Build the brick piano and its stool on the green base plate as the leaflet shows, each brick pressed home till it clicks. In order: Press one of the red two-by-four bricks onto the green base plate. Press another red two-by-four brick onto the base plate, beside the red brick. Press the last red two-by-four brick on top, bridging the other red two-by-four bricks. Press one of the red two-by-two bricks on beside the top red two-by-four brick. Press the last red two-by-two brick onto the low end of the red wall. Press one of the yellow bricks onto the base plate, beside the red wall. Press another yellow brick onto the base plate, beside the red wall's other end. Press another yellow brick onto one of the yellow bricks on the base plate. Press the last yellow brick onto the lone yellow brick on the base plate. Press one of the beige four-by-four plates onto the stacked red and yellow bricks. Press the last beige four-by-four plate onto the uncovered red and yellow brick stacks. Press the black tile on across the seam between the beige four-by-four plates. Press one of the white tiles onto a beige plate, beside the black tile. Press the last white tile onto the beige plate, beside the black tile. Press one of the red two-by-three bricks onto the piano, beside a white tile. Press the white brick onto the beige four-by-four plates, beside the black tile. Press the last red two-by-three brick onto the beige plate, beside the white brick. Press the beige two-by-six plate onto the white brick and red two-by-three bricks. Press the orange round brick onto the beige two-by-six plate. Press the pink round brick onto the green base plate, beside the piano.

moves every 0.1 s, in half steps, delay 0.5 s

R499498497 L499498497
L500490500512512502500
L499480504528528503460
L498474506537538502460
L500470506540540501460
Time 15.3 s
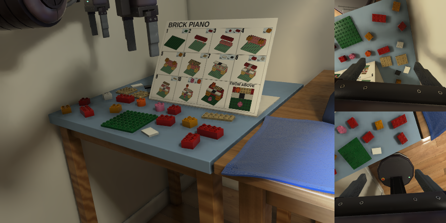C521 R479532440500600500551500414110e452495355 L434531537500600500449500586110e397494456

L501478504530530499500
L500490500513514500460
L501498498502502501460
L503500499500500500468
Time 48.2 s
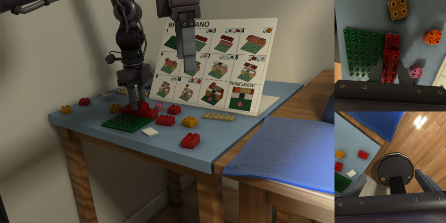C521 R503532400500600500507500400110e441495336 L465584493499600501556500583030e438446509

hold
L499494497
L499478497500506500500
L501458498500514500500
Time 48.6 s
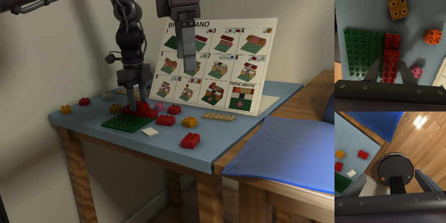C521 R503532400500600500507500400110e441494336 L465584493499600501556500583043e438446509

L503444499500526500500
L504440499500538500500
L513442500500552500500
L522450499500562500500
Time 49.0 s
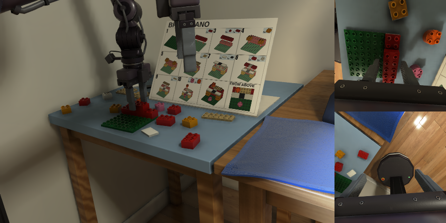C521 R503532400500600500507500400110e441494336 L465582493499600500557500582047e437444510

L536474499500572500500
L549500499500578500500
L552522501500582500500e549524487
L549534499500584500500e554528482
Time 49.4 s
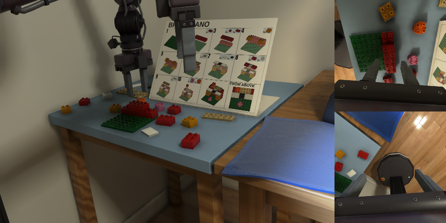C521 R503532400500600500507500400110e441494336 L466571493499600501574500567047e433438513

L544538500500578500500e553530480
L540538499500568500500
L542538499501558498500
L542536499501548498500
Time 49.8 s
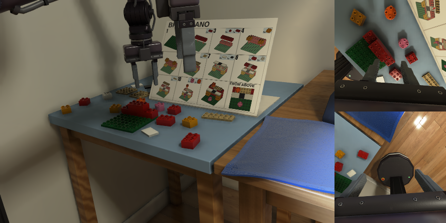C521 R503532400500600500507500400110e441494336 L476569493500600500600500510047e437437512

L534532499500536500500
L528522499500524500500
L513510498
L503502499
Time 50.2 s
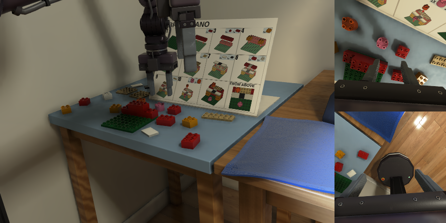C521 R503532400500600500507500400110e441495336 L485576493500600500593500463047e446442509

L496498499500500500500
hold
L498500499
L500512500
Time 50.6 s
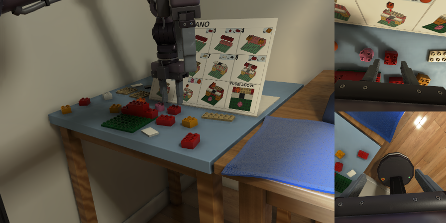C521 R503532400500600500507500400110e441495336 L493583494500600500581500441047e454448503

L499524502
L498528499
L498522499501498498460
L499510497501500498460
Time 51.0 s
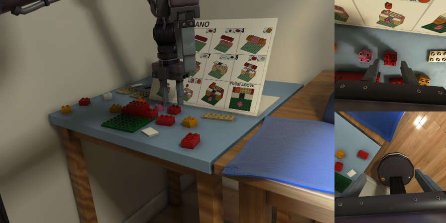C521 R502532400500600500507500400110e441495336 L493583494500600500581500441047e455449503

L496502499500500500460
hold
hold
L499498497500500500464
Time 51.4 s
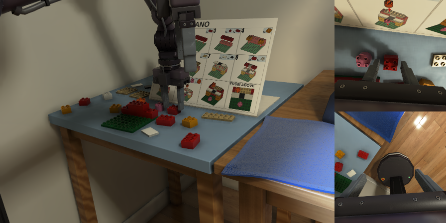C521 R503532400500600500507500400110e441495336 L493589494500600500581500442047e456453500

hold
hold
L499496497500502500500
L499484497500510500500
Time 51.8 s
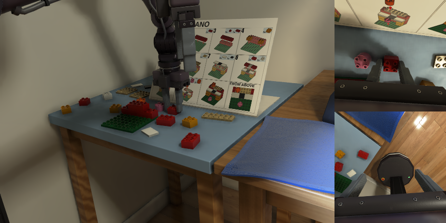C521 R503532400500600500507500400110e441495336 L493589494500600500581500442031e456454499

L494472498502520501500
L487468496502534501500
L482470490501546498500
L477474488500560500500e498474512
L475478485500572500500e501474509
L473482485500580500500e492482510
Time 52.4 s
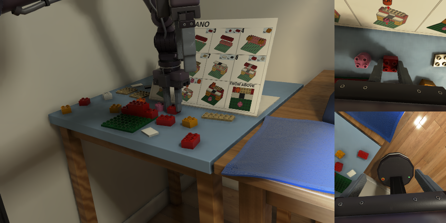C521 R503532400500600500507500400110e441495336 L493588494500600499579500439030e456453500

L470484484500584500500e488488511
L470486484500584500500e484490511
L470486484500580500500e484492510
L470488484500570500500e482494509
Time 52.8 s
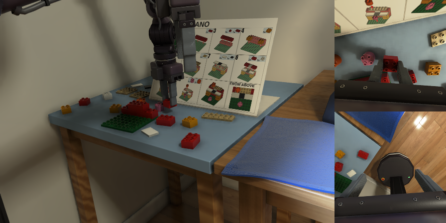C521 R503532400500600500507500400110e441495336 L489582493500600500554500416030e455446504

L471488486500560500500e485494508
L472488484500546500500
L477488486500534500500
L486492491500518500500
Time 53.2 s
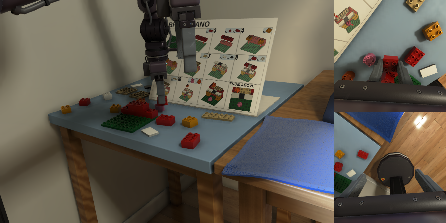C521 R503532400500600500507500400110e441495336 L484579489500600500495500400030e452443506

L492498497500506500500
hold
L499498497
L499498497
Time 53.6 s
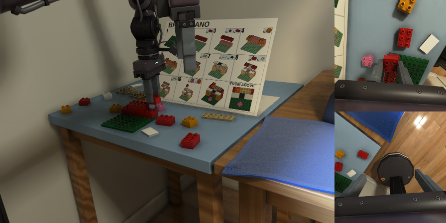C521 R503532400500600500507500400110e441495336 L477577486500600500451500413030e448441508

L496504499
L494512500
L496516501
L496518501
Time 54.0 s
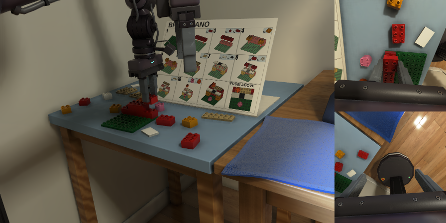C521 R503532400500600500507500400110e441495336 L476576486500600500444500417030e447440509

L496516499
L496514501
L498510499
L498508499
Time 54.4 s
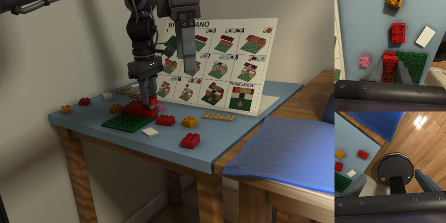C521 R503532400500600500507500400110e441495336 L475578486500600500444500417030e448441508

L499512497
L499516497
L499520497e501520492
L496522499e498522493
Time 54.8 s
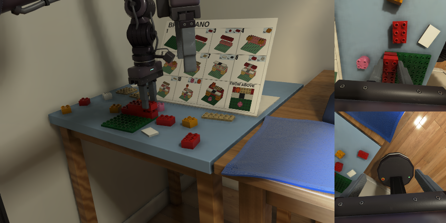C521 R503532400500600500507500400110e441495336 L475582486500600500444500417030e449443507

Le503520492
hold
L496516499
L496508499
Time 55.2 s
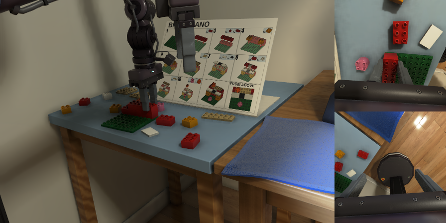C521 R502532400500600500507500400110e441494336 L475583486500600500444500417030e450445506

hold
hold
hold
hold
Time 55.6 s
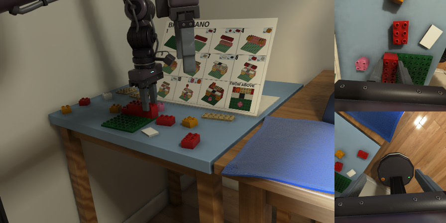C521 R502532400500600500507500400110e441495337 L475583486500600500444501417030e449446506

L497502497500502500513
L499500497500502500517
L498498499
hold
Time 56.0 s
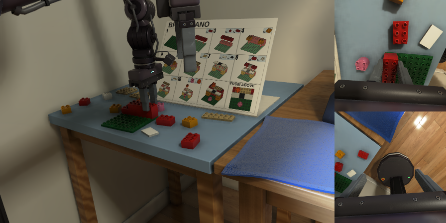C521 R503532400500600500507500400110e441495336 L475583486501600500444501417030e448445507

L497496497
L499494497
L499474497
L493452502500498500500
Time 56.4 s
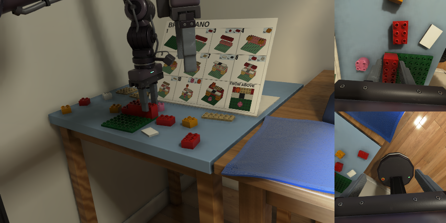C521 R503532401500600500507500400110e441495336 L475583486501600500443500418044e448445507

L465448524501494503500
L433460549501492503500
L406484566503488505500
L397506575503482505500
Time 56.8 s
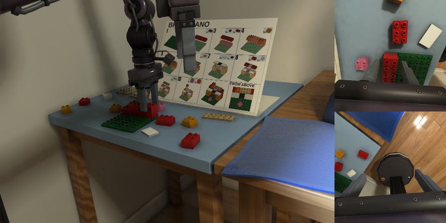C521 R503532400500600500507500400110e441495336 L475581486501600500443500418047e447444508

L396518579504478506500
L394518579504476508500
L394518577503474509500
L394516579503474509500
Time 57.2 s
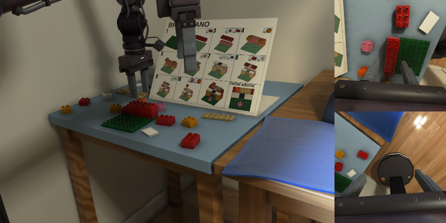C521 R503532400500600500507500400110e441495336 L465573494499600501447500415047e439437512

L392516578504476508500
L395516575503480505500
L408516566501486504500e489528494
L422512556501490504500e492528493
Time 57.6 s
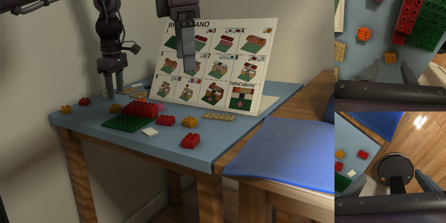C521 R503532400500600500507500400110e441495336 L442577511493600503463500407047e430434514

L442508540501494503500
L467504525502496501500
L482500511
L493498502
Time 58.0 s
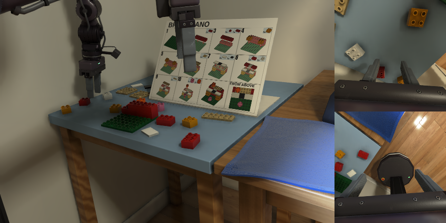C521 R503532400500600500507500400110e441495336 L419581528487599503479500402047e427436514

hold
hold
L499514497
L499528497
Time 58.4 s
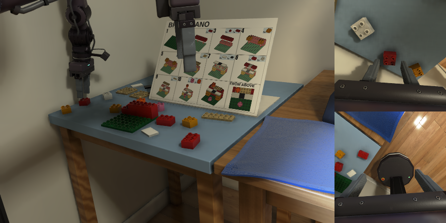C521 R503532400500600500507500400110e441495336 L409583536485599502483500401047e426441512

L499530497
L498524499500498500460
L501512498500498500460
L499502497500500500460
hold
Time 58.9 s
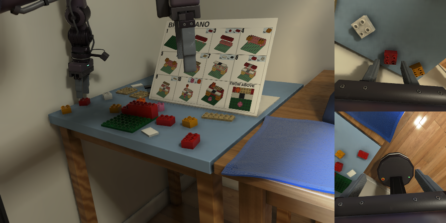C521 R503532400500600500507500400110e441495336 L408584537485599502483500401047e426442512

L498498499501500498460
L498498499503500499469
L501496496
L513486487500502500500
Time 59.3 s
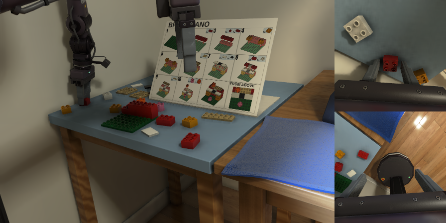C521 R503532400500600500507500400110e441495336 L408589536485599502484499401047e427449510

L527474475500506500500
L554470453500512500500
L580472432500520500500
L593474423499528502500
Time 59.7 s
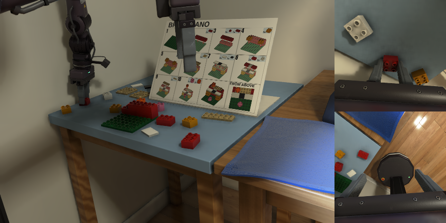C521 R503532400500600500507500400110e441495336 L408589537486599503484500401030e427449510

L596476420499532502500
L596476420500534500500
L593476423500532500500
L582478430500524500500
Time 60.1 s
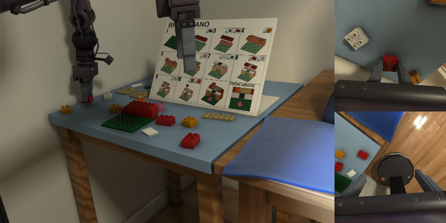C521 R503532400500600500507500400110e441495336 L415585531486599503479500402030e427442512

L570482441500518500500
L550488458500510500500
L530492472500506500500
L513496485
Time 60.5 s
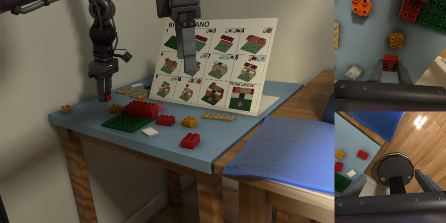C521 R503532400500600500507500400110e441495336 L436580514486599507457500410030e430437513

hold
L499498497
hold
hold
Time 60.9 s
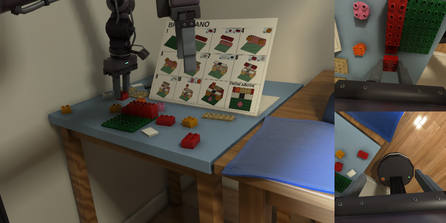C521 R503532400500600500507500400110e441495336 L452576502487599509444500417030e435438512

L501504498
L501512496e516508495
L501516496
L503518499
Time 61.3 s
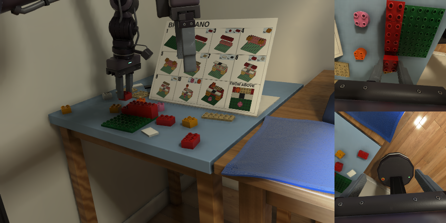C521 R503532400500600500507500400110e441495336 L454576500487599509443500418030e436439512

L499518497
L499514497
L499510496
L499508497
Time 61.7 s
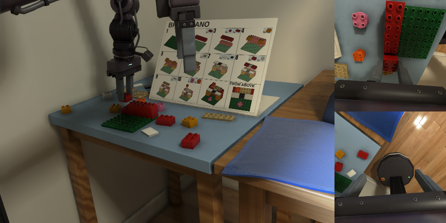C521 R503532400500600500507500400110e441495336 L454578500487599509443500418030e437439512

L498510499
L498516499
L498522499
L498522499
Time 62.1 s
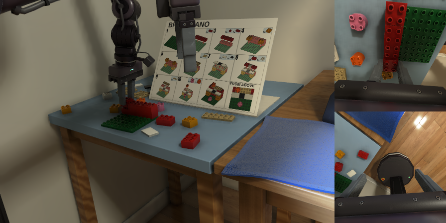C521 R503532400500600500507500400110e441495336 L455582500487599509443500418030e440442510

hold
hold
L499516497
L499510497
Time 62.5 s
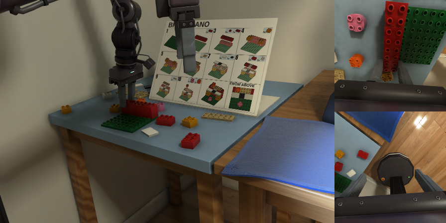C521 R502532400500600500507500400110e441495336 L455583500487599509444500417030e441444509

L499508497
hold
hold
hold
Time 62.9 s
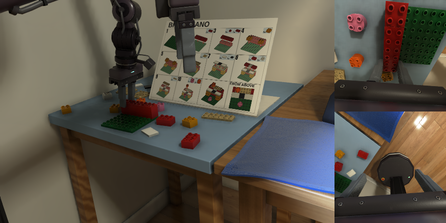C521 R502532400500600500507500400110e441494337 L455583500487599509444500417030e441444509

L499504497500500500513
L498500499500500500517
L499498497
hold
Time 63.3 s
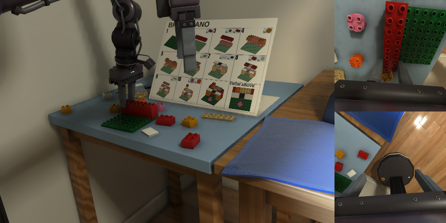C521 R503532400500600500507500400110e441495337 L455583500487599509444500417030e441444509

hold
L497494497
L498476499
L493456502500502500500
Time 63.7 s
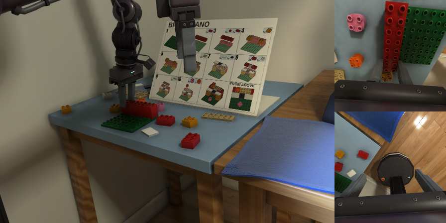C521 R503532401500600500507500400110e441495336 L455583500487599509444500417032e441444509

L465450510500506500500
L432458520500514500500
L402484529498522499500
L387510534498530499500
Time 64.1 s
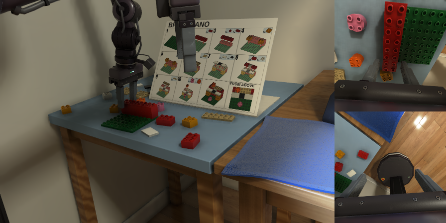C521 R503532400500600500507500400110e441495336 L455582500487599509443500418047e441444509

L383522535500536500500
L385522536501540498500
L387522536501540498500
L387520534500536500500
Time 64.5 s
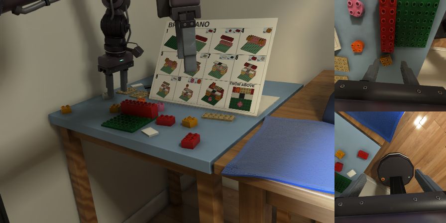C521 R503532400500600500507500400110e441495336 L445573503488599510437500422047e432435513

L400518528500526500500e489528494
L417516523500518500500e485528493
L442510516500510500500
L463506509499506497500
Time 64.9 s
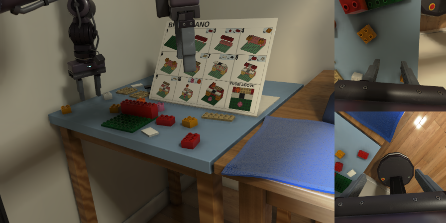C521 R503532400500600500507500400110e441495336 L420578511491599513418500442047e425433514

L482502504501502498500
hold
hold
hold
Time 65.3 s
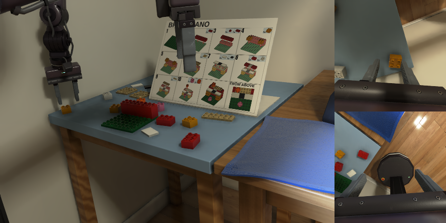C521 R503532400500600500507500400110e441495336 L399582517493599514409499458047e423439513

hold
L500500500
hold
hold
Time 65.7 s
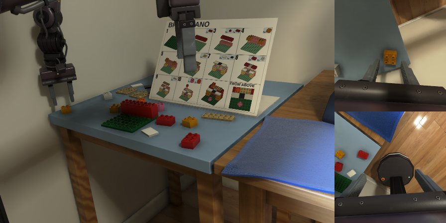C521 R503532400500600500507500400110e441495336 L396583518494599514409500460047e422441512

hold
L499514497
L499526497500498500500
L499528496
L499524497500498500460
L501514498500500500460
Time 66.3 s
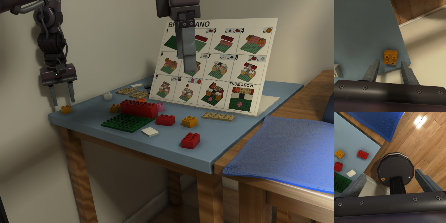C521 R503532400500600500507500400110e441495336 L396583519494599514409500459047e422441512

L501502498500500500460
L498498499
L498498499500500500468
hold
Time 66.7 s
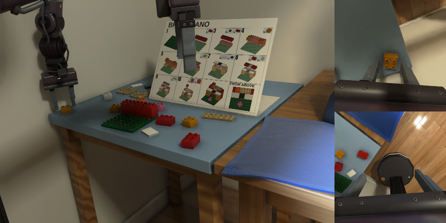C521 R503532400500600500507500400110e441495336 L396587519494599514409500459047e423446511

L501496498
L509488492500492500500
L522480484500480500500
L539482479500470500500
